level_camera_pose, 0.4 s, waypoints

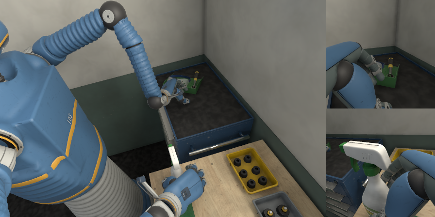R -51 801 384, -23 79 58, 93 0 37, 84, tips 27 20 198, 37 130 200, 7 129 200, -22 131 194. L 25 771 897, 54 79 29, 13 26 -96, 64, tips 27 -29 198, 37 -119 200, 7 -119 199, -22 -144 193. Camera 849, -11 69 71, 99 15 0
R487700346477579558593500537084t500500500i500500500m500500500r500500500 L506693474554579529513526404064t500500500i500500500m500500500r500500500

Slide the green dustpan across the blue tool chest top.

R487703348477579557593500537084 L502681478542579544540528413050t500493499i499504499m500502499r500505500
